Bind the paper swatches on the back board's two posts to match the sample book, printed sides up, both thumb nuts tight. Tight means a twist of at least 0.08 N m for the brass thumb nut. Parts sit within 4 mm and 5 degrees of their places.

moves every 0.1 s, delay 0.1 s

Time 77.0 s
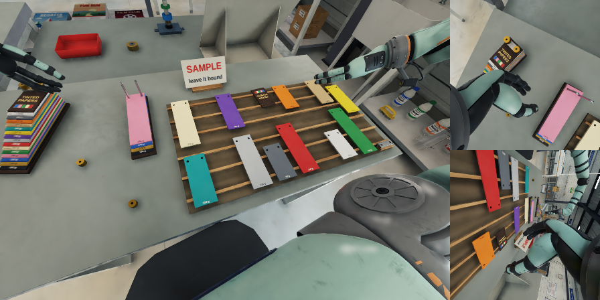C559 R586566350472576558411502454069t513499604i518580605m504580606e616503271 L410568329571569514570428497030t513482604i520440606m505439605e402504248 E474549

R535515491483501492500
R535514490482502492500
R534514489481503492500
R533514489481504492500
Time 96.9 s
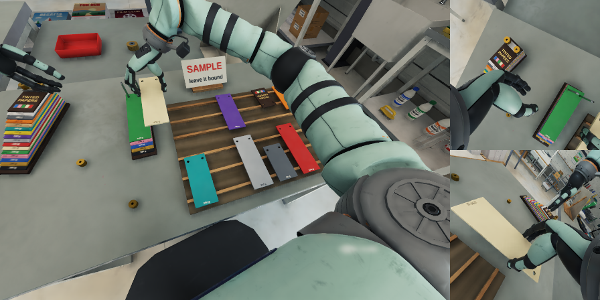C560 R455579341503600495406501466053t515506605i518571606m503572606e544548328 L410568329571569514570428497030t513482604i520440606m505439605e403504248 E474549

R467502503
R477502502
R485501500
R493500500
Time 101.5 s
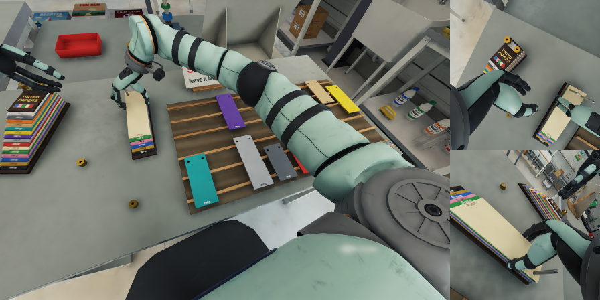C560 R440596342502600497406501466055t515504605i518572606m503572606e526554322 L410568329571569514570428497030t513482604i520440606m505439605e403504248 E474549

Rt500499500i500503500m500503500
Rt500498500i500503500m500503500
Rt500497500m500503500
Rt499498500i500503500m500504500
Rt498498500
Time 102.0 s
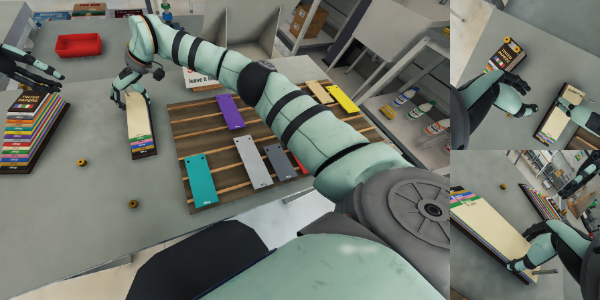C560 R440595342502600497406501466061t515502605i518576606m503576606e526554322 L410568329571569514570428497030t513482604i520440606m505439605e403504248 E474549

hold
Ri500501500
hold
R502494499
R503487499i500501499
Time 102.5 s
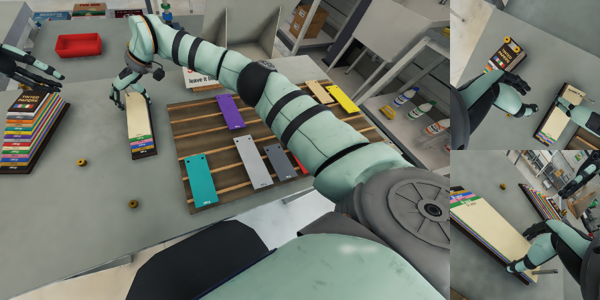C560 R440595342502600497406501466066t513500605i518578606m503579606e526554322 L410568329571569514570428497030t513482604i520440606m505439605e403504248 E474549

R512484502
R528486507
R541491510
R549495511
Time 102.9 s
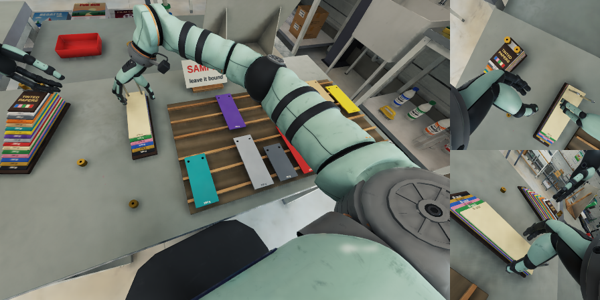C559 R446590344502600497406501466066t513500605i518579605m503579606e532552324 L410568329571569514570428497030t513482604i520440606m505439605e403504248 E474549

R553497506500501500500e549508507
R554498498
R554499491500500500500
R553499486
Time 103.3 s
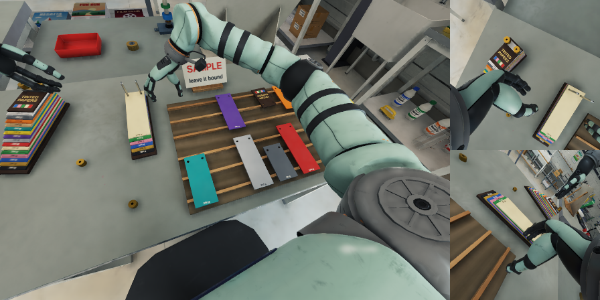C560 R468589347501600498406500467066t513500605i518579605m503579606e555554328 L410568329571569514570428497030t513482604i520440606m505439605e403503248 E474549

R552500484
R552500484
R552500484500500500500
R552500483
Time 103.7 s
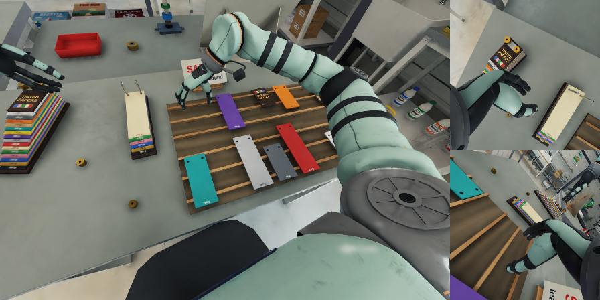C560 R494589340500600499406500467066t513500605i518579605m503579606e585554322 L410568329571569514570428497030t513482604i520440606m505439605e403504248 E474549

R552500483
R551500483
R551500483
R552500484
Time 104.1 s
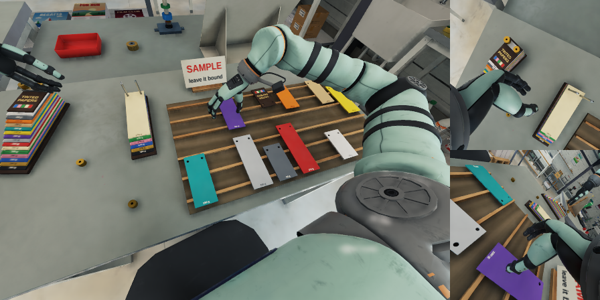C560 R517590333500600500406500467066t513500605i518579605m503579606e606548310 L410568329571569514570428497030t513482604i520440606m505439605e402504248 E474549

R552500484500500500500
R552500483
R552499482
R551500482
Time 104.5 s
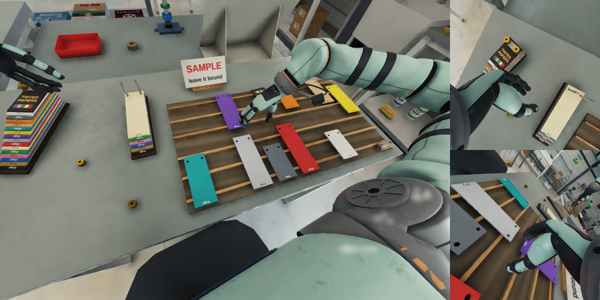C560 R539591326499600500406499467067t513500605i518579605m503579606e617525292 L410568329571569514570428497030t513482604i520440606m505439605e402504248 E474549

R548502484e488438471
R545504486e491464478
R538506488500501499500e496482485
R527507491
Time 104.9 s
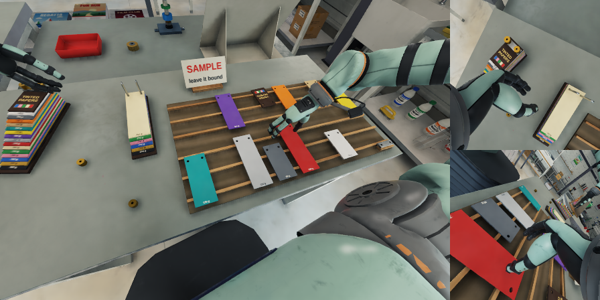C559 R560593320500600500405500468067t513500605i518579605m503579606e614505281 L410568329571569514570428497030t513482604i520440606m505439605e403504249 E474549

R516505494
R507501497
hold
hold
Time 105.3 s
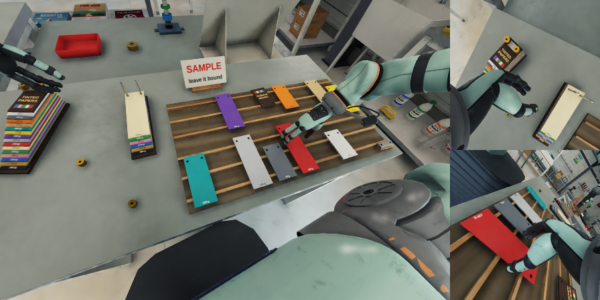C559 R566595319500600500405500468067t513500605i518579605m503579606e613504280 L410568329571569514570428497030t513482604i520440606m505439605e402504248 E474549

hold
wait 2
R499499499
hold
hold
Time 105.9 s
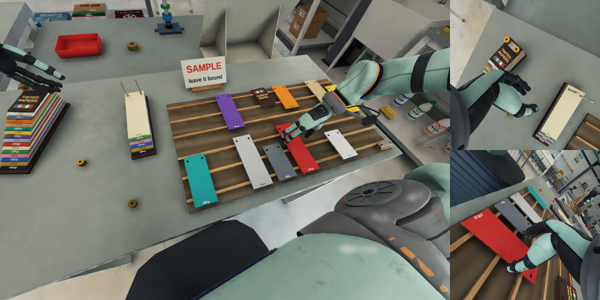C559 R566595319500600500405500468067t513500605i518579605m503579606e613504280 L410568329571569514570428497030t513482604i520440606m505439605e402504248 E474549

hold
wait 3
R499502498
R499507498501499501500
R500508498
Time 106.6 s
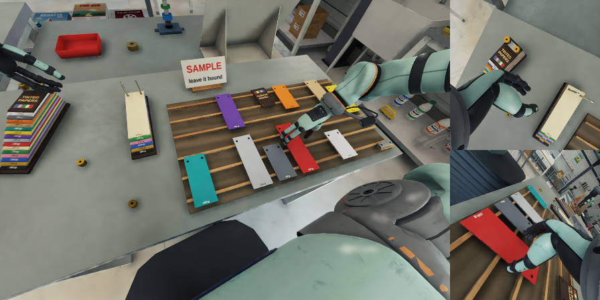C559 R565597319500600500405500467067t513500605i518579605m503579606e614505281 L410568329571569514570428497030t513482604i520440606m505439605e402504248 E474549

R500507499500500500500
R500503499
hold
hold
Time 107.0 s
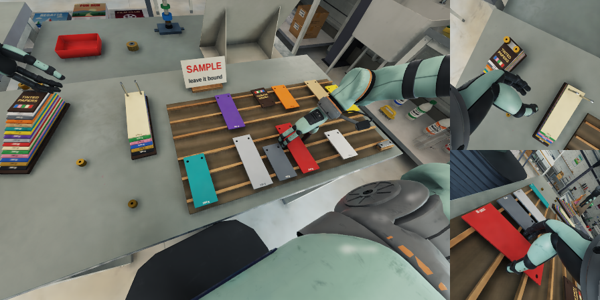C560 R565599319500600500405500467067t513500605i518579605m503579606e614507282 L410568329571569514570428497030t513482604i520440606m505439605e402504248 E474549

Rt500504499i500494500m501495499
Rt501509500i500490501m501490500
Rt501509500i500490501m500491500
Rt501507500i500494500m500494500
Rt501511499i499493499m500491499
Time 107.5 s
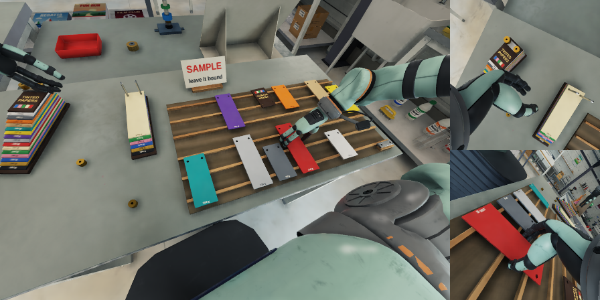C559 R565599319500600500405500467055t514504605i518572606m504572606e614507282 L410568329571569514570428497030t513482604i520440606m505439605e402504248 E474549

Rm500490499
Rm500490498
Rt500512500i500495500m500490498
hold
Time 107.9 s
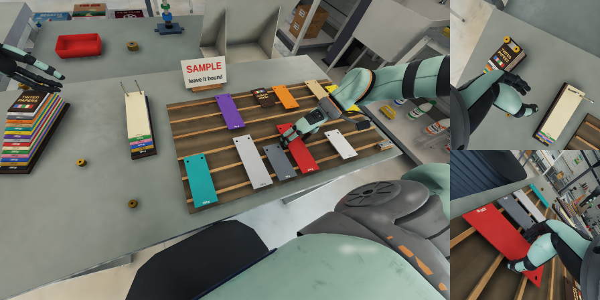C559 R565599319500600500405500467054t515504604i517570605m503569606e614507282 L410568329571569514570428497030t513482604i520440606m505439605e402504248 E474549

Rt499513500
hold
hold
R500492498
R499485499
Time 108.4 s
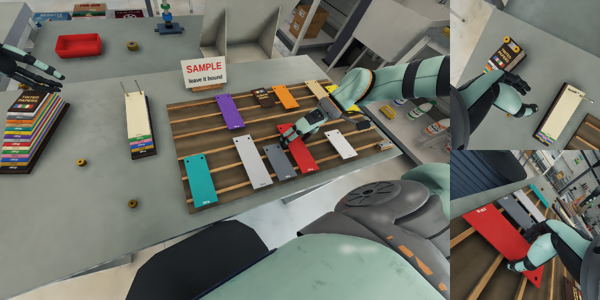C560 R565598319500600500405500467054t515503604i517570605m503569605e614506281 L410568329571569514570428498030t513482604i520440606m505439605e402504248 E474549

R496476499
R491470500
R478473503500499500500
R464481505499499500500
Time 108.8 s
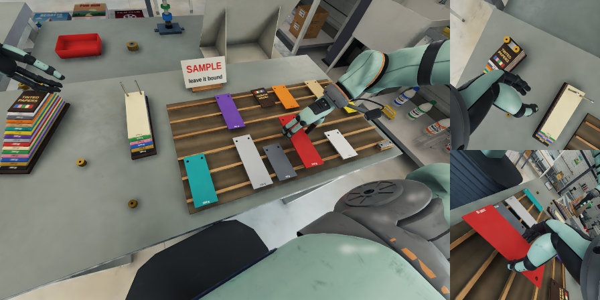C559 R560588320500600500406500467054t515503604i517570605m503569605e612502279 L410568329571569514570428497030t513482604i520440606m505439605e402504249 E474549

R455489507499499500500 L500499499
R450493507499498500500
R453494506500499501500e521589537
R459494508501502502500e510597537
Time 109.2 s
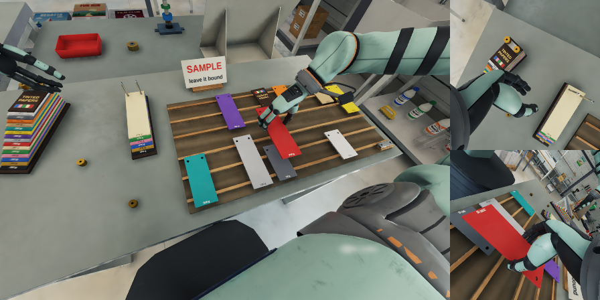C559 R543585322502600498407501464053t515503604i517570605m503569605e615513288 L410568329571569514570428498030t513482604i520440606m505439605e403504248 E474549

R457495508e485573541 Le500502501
R451495507500500501500
R446494507500499500500
R446494507
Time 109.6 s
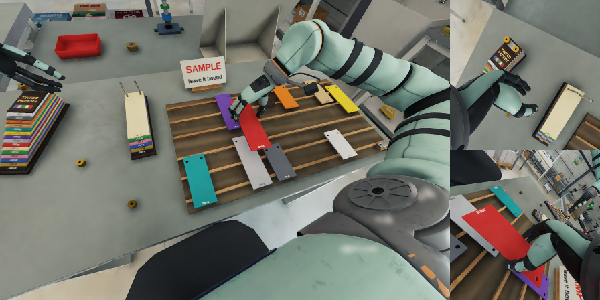C559 R522583326500600498406500465053t515503604i517570605m503569605e610546305 L410568329571569514570429497030t513482604i520440606m505439605e402504248 E474549

R448494507501499501500
R449495508500499501500
R449495508
R449495507
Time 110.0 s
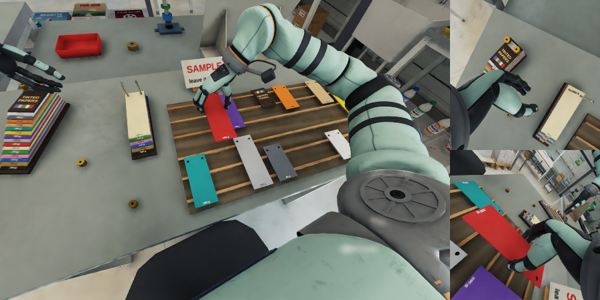C560 R499581330501600497407500464053t515503604i517570605m503569605e589554320 L410568329571569514570428497030t513482604i520440606m505439605e402504248 E474549

R449495508501499501500
R449495508
R449496508
R450497508500500501500
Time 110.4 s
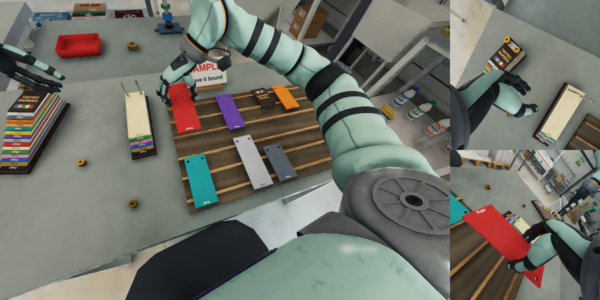C560 R472579334501600497407500463053t515503604i517570605m503569605e561553328 L410568329571569514570428497030t513482604i520440606m505439605e403504248 E474549

R450498509
R450500509
R455502508
R462504507
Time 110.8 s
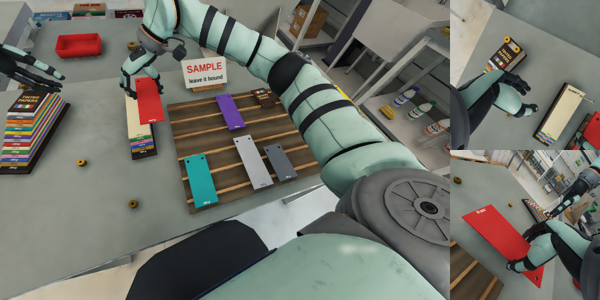C560 R453579337502600496407500463053t515503604i517570605m503569605e543551327 L410568329571569514570428497030t513482604i520440606m505439605e403504248 E474549

R471504506
R481503504
R490501503
R498500502501500501500
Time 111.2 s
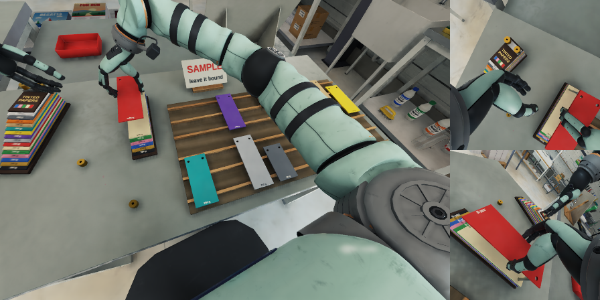C559 R440580339501600497407500463053t515503604i517570605m503569605e526548323 L410568329571569514570428497030t513482604i520440606m505439605e403504248 E474549

hold
R502499500
hold
hold
hold
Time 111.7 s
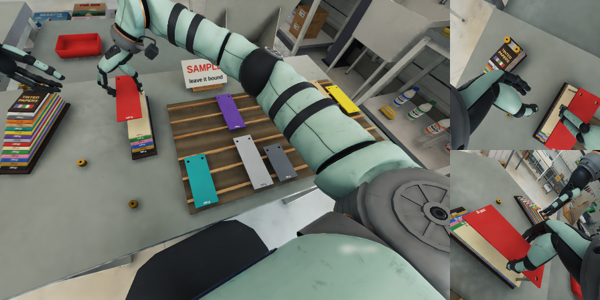C559 R440580340501600498407500463053t515503604i517570605m503569605e526548323 L410568329571569514570428497030t513482604i520440606m505439605e403504248 E474549

hold
R503499499
hold
R502498499
hold
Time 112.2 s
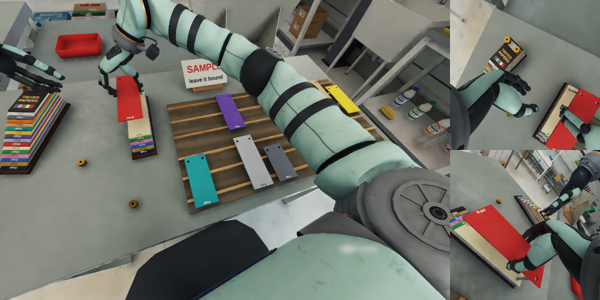C560 R440581340501600497407500463053t515503604i517570605m503569605e527548323 L410568329571569514570428497030t513482604i520440606m505439605e403504248 E474549

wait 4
R501500498
R502503498
R502504498
R501504498
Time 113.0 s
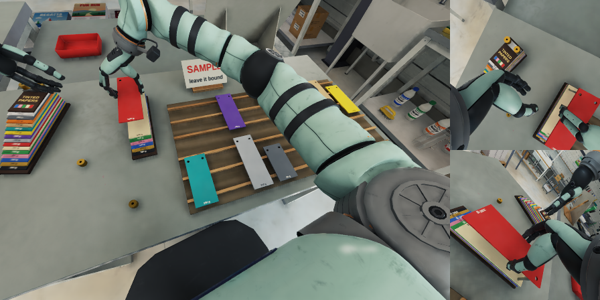C559 R441582340501600497407500463053t515503604i517570605m503569605e527549323 L410568329571569514570428497030t513482604i520440606m505439605e403504248 E474549

R501503499
R501503499
R502503499
R502502499
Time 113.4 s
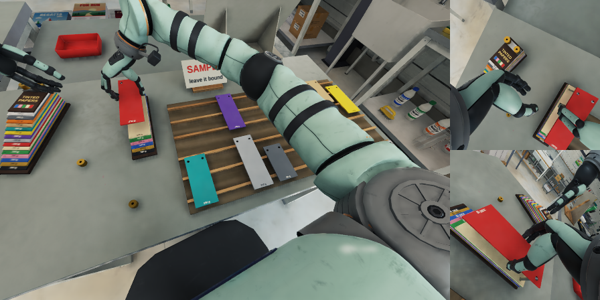C559 R441584340501600498407500463053t515503604i517570605m503569605e527550323 L410568329571569514570428497030t513482604i520440606m505439605e403504248 E474549

hold
R501499498
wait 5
R502499499
R502501500
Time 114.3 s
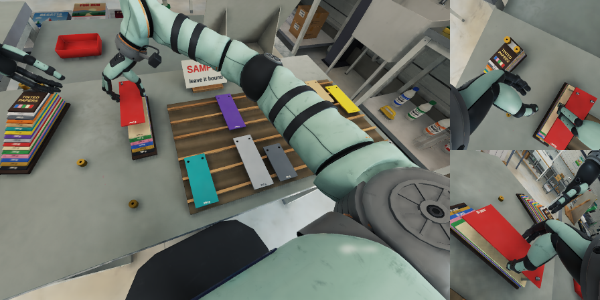C559 R441585340501600497407500463053t515503604i517570605m503569605e527551323 L410568329571569514570428497030t513482604i520440606m505439605e403504248 E474549

R501506500
R501510499
R502511499
R502512499
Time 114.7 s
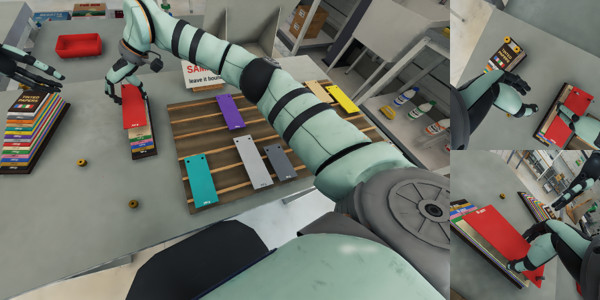C559 R441589340501600497407500463053t515503604i517570605m503569605e527553322 L410568329571569514570428497030t513482604i520440606m505439605e403504248 E474549

R501512499
R501510499
R501506498
R501503498
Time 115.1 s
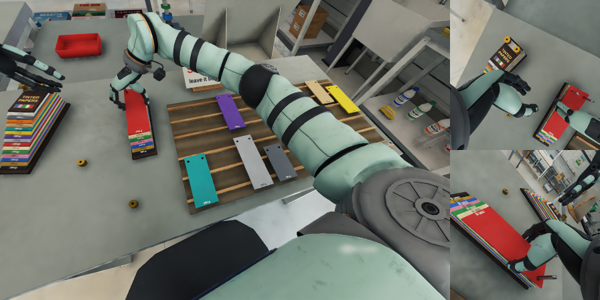C559 R441594340501600498407500463054t515503604i517570605m503569605e527556322 L410568329571569514570428497030t513482604i520440606m505439605e403504248 E474549

hold
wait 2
R502498499
hold
hold
